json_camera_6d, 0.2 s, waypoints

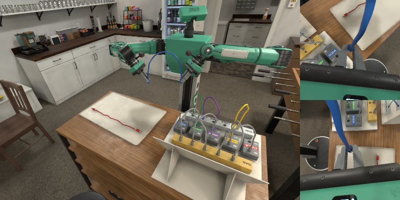R -16 -124 950, 61 75 26, -36 55 -75, 14. L 196 -121 917, -57 73 39, -16 -56 82, 14. Base. Camera 775, -5 -82 -57
{"right": {"position": [-0.016, -0.124, 0.950], "rotation": [0.706, -0.363, -0.608, -0.361, 0.555, -0.750], "gripper": 0.014}, "left": {"position": [0.196, -0.121, 0.917], "rotation": [-0.809, -0.400, -0.430, -0.159, -0.556, 0.816], "gripper": 0.014}, "base": [0.000, 0.000, 0.000]}

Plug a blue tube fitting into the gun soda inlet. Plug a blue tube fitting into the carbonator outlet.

{"right": {"position": [-0.017, -0.124, 0.950], "rotation": [0.712, -0.352, -0.607, -0.364, 0.554, -0.749], "gripper": 0.000}, "left": {"position": [0.195, -0.121, 0.917], "rotation": [-0.809, -0.404, -0.427, -0.156, -0.554, 0.818], "gripper": 0.000}, "base": [-0.026, 0.112, 0.010]}
